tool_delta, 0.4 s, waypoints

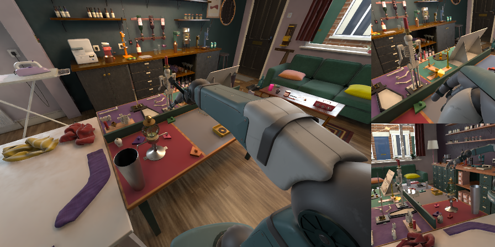R -52 306 544, -65 71 29, 41 0 91, 39, tips 15 10 125, 15 84 125, 7 43 74. Camera 1455, 0 62 78, 100 0 0

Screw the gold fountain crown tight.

done
